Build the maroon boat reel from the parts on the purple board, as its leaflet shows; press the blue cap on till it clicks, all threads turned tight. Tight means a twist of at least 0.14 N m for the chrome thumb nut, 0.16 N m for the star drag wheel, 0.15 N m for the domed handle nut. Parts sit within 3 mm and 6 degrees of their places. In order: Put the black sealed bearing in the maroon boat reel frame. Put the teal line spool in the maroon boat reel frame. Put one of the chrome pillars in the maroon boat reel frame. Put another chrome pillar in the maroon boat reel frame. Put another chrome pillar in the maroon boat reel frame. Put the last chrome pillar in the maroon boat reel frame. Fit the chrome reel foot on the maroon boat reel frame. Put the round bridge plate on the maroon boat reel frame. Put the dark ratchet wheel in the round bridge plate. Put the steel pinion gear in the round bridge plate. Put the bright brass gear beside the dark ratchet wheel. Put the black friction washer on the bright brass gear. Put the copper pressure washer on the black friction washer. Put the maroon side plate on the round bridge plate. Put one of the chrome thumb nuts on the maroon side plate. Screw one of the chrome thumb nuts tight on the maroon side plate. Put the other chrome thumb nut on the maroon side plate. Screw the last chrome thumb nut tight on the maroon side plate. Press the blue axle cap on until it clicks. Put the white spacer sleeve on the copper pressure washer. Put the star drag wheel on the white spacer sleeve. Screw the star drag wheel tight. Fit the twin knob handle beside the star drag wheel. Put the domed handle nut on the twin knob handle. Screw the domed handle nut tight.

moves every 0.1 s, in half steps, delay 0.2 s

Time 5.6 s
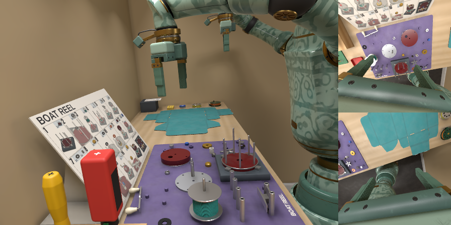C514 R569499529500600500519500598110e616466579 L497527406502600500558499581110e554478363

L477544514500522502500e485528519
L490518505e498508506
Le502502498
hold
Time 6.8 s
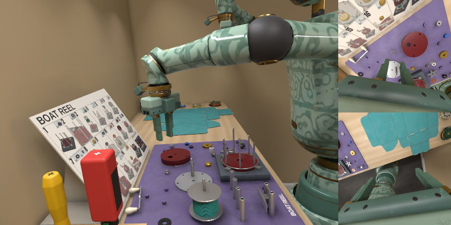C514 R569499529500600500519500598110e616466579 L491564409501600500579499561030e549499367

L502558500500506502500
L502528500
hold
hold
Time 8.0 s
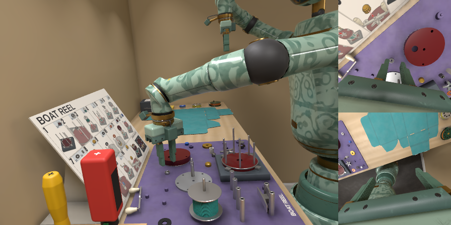C514 R569499529500600500519500598110e616466579 L491578409499600500582500557030e548506368

L495534486
L498526494
L502512500
L502504500500500500478
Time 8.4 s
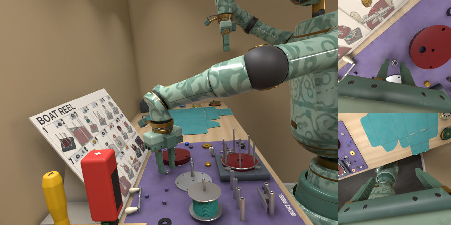C514 R569499529500600500519500598110e616466579 L490584406500600501582500557030e548509368

hold
hold
hold
L502494500
L506474498500502500500
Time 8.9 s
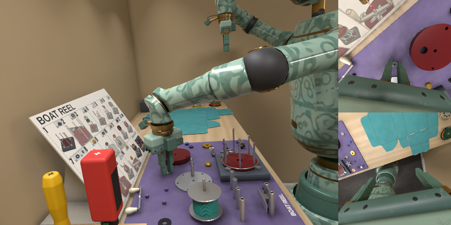C514 R569499529500600500519500598110e616466579 L490585407500600501582500557014e548510368

L514450497500506500500
L544428497500516500500
L575414496498526500500
L597410493498534498500e539444431
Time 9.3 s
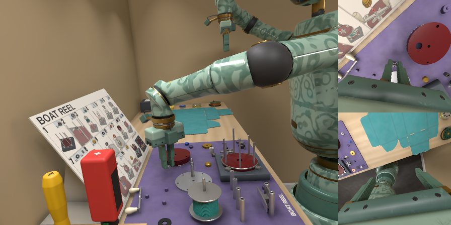C514 R569499529500600500519500598110e616466579 L492578406499600501584500555014e549507366

L609414492500540496500
L617424491500542496500
L621438489498544496500
L615462491498542498500
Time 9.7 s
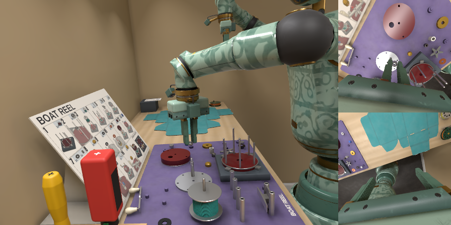C514 R569499529500600500519500598110e616466579 L516558405498600501596501528014e560495348

L605488494498538498500
L587520495500532496500
L569548495500526496500
L548574498500518498500
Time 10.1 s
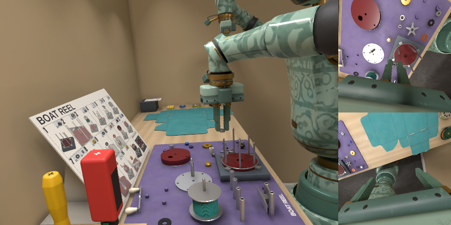C514 R569499529500600500519500598110e616466579 L537555404499600500600501501014e569495338

L534586501500512500500
L518574499
L508552501
L504528500
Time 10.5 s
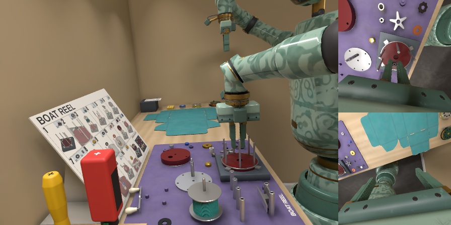C514 R569499529500600500519500598110e616466579 L545571403500600500600500491014e570502337

hold
hold
hold
L500508502
L500516506
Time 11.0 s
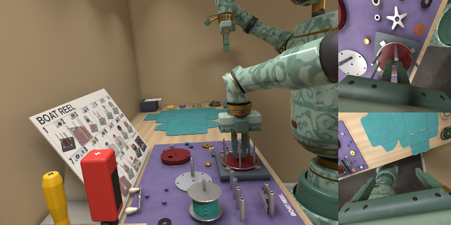C514 R569499529500600500519500598110e616466579 L545575403500600500600500491014e570504337

L500516506
L500512502
L500508500
hold
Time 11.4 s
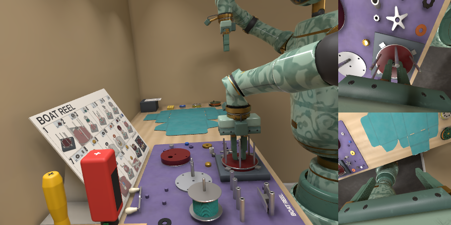C514 R569499529500600500519500598110e616466579 L545577404500600500600500491014e569505338

hold
L500502500500502500500
hold
hold
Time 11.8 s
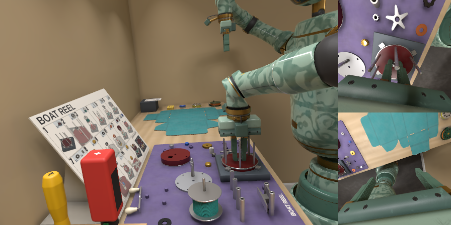C514 R569499529500600500519500598110e616466579 L545578404500600500600500491014e568505338

L500504502
hold
L500506502
L500506502502500500510
L500506500502500500509
L500500500
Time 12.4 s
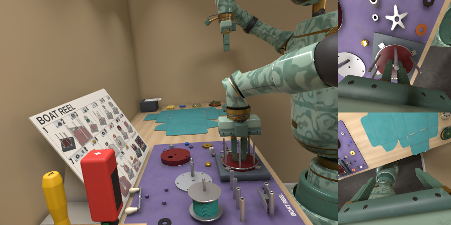C514 R569499529500600500519500598110e616466579 L545578404500600500600500490017e568505338

L500476500500500500500e500482498
L498442498
L496406494
L493386489
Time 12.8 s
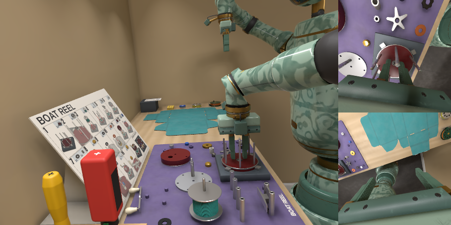C514 R569500529500600500519500598110e616467579 L545573404500600500600500490023e569502338

L489386481498498500500
L482396473
L473412462
L466430451500498498500
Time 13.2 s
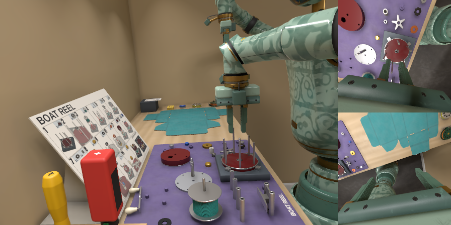C514 R569499529500600500519500598110e616466579 L543552401499600500600501491023e572495336

L458452441500496498500
L449472432500496500500
L442498421498496500500
L436522413498494500500
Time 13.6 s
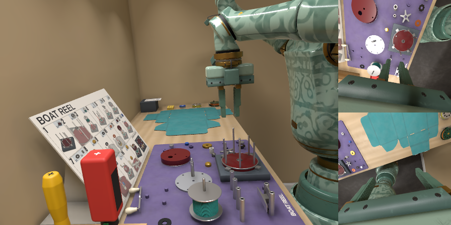C514 R569499529500600500519500598110e616466579 L535539390500600501600500493023e577491332

L435544409498494502500
L435558411500494502500
L442568419500496502500
L451570432498496502500e496514502
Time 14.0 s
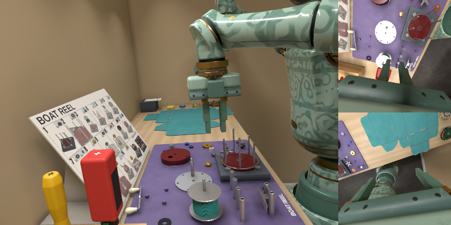C514 R569499529500600500519500598110e616466579 L522545372501600500600499497023e580495330

L465558453
L480540472
L493522487
hold
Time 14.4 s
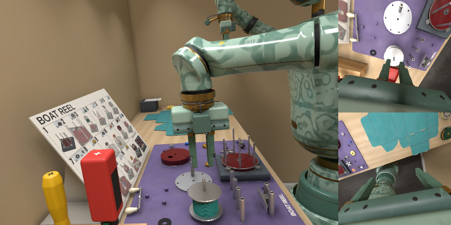C514 R569499529500600500519500598110e616466579 L513559359501600500600499499023e578499331

hold
hold
hold
L504522500
L506544500502500500500
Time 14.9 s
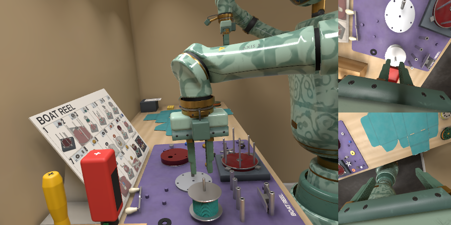C514 R569499529500600500519500598110e616466579 L512560359500600500600500499023e578499331

L506544498
L502532498
L502516500
L502504502500500500477
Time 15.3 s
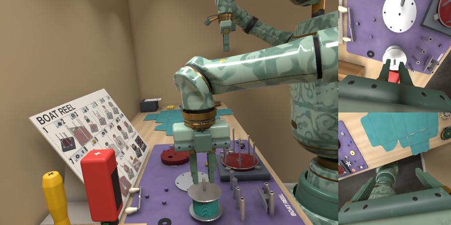C514 R569499529500600500519500598110e616466579 L513567359500600501600500499023e578502331

hold
hold
hold
L500494500
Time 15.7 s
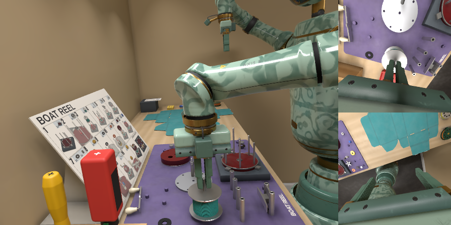C514 R569499529500600500519500598110e616466579 L513569359500600501600500500005e578502331

L502468500
L504436504
L513412519
L525400534
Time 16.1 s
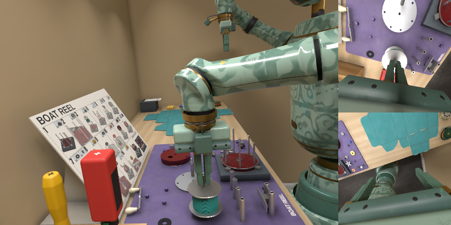C514 R569499529500600500519500598110e616466579 L513563359500600501600500499005e579500330

L542402555
L555410574
L565424589e494466506
Re500500500 L573438598e489464511
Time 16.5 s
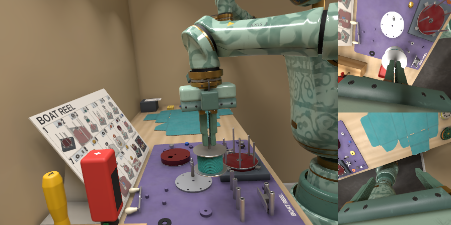C514 R569499529500600500519500598110e616466579 L521543370499600501600501500005e581495329

L578454606
L578472606498500498500
L571494596
L560516581
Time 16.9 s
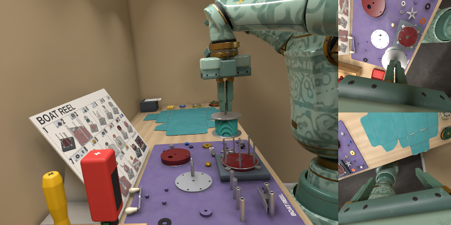C514 R569499529500600500519500598110e616466579 L534534389499600500600501499005e579490331

L540540553
L522562528
L509584511
L504594502502500500500
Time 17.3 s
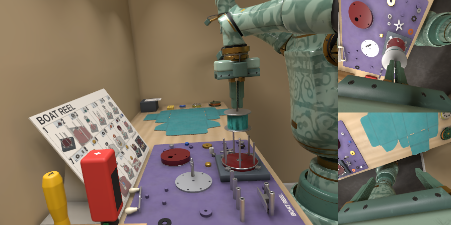C514 R569499529500600500519500598110e616466579 L545541403500600499600500499005e572489337

L502580500
L504554500
L504526500
L502508500
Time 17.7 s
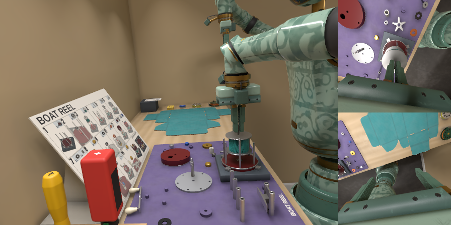C514 R569499529500600500519500598110e616466579 L545558404500600500600500499005e570496337

hold
hold
L500508500502500500500
L500516500
L502518500
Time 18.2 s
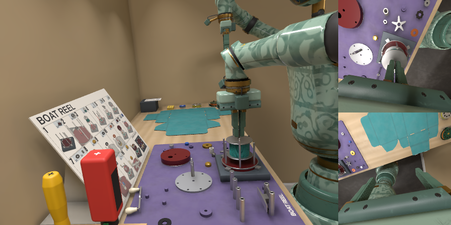C514 R569499529500600500519500598110e616466579 L545559404500600500600500500005e570497337

L502512502
L502506500
hold
hold
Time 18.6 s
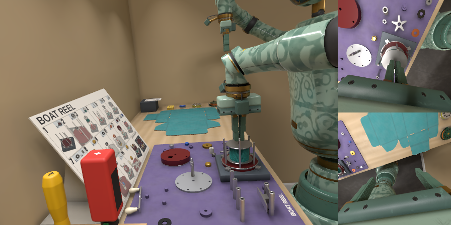C514 R569499529500600500519500598110e616466579 L545563404500600501600500499005e570499337

hold
hold
L500500500500498500510
L500500500500498500508
hold
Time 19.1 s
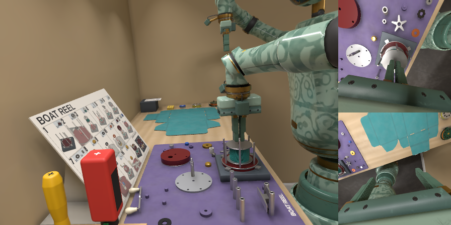C514 R569499529500600500519500598110e616466579 L545563404500600501600500500005e570499337

hold
L502494500
L502472500
L500448498
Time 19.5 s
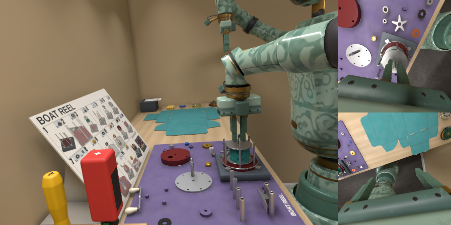C514 R569499529500600500519500598110e616466579 L545563404500600501600500500013e570499337

L497440490500488500500
L492442479500470500512e519468487
L483456461500446500500
L476470446500426498500
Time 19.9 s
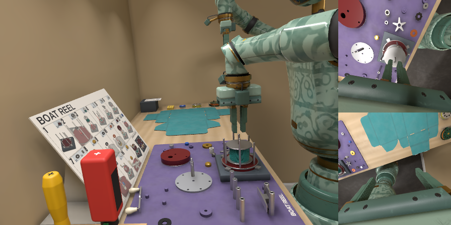C514 R569499529500600500519500598110e616466579 L545552403499600501600500507013e573493335

L473492438498414498500
L471510436498408498500
L473532438498412500500
L476550444500422500500
